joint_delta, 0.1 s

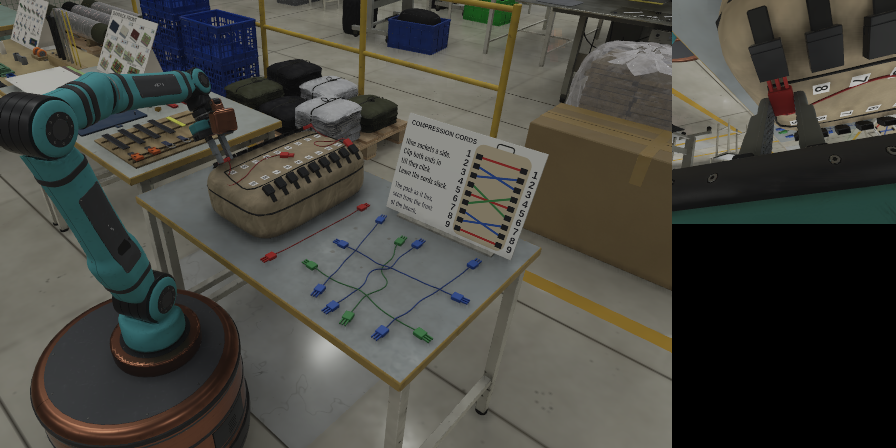R joints -48 -20 125 -29 90 120, 364 173 185, 20 -49 -85, 93 37 1, 22. Camera 107 -1217 884, 34 76 -56, 91 -41 0

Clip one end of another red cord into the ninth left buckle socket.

R487506503506498516478
